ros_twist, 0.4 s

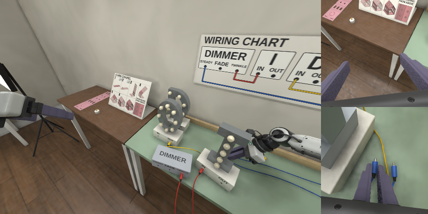R 521 -332 30, 21 48 -85, 92 -39 0, 12. L 441 380 349, 67 6 -74, 9 -100 0, 111. Base. Head 2 34. Camera 159 3 587, 83 3 -56, 3 -100 0

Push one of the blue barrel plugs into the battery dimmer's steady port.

right_twist: {linear: {x: 0.032, y: 0.040, z: 0.209}, angular: {x: -0.03, y: 0.05, z: 0.00}}
right_gripper: {position: 0.000}
left_twist: {linear: {x: 0.000, y: 0.000, z: 0.000}, angular: {x: 0.00, y: 0.00, z: 0.00}}
left_gripper: {position: 0.111}
cmd_vel: {linear: {x: 0.000, y: 0.000}, angular: {z: 0.000}}
head: {pan: 0.00, tilt: 0.00}
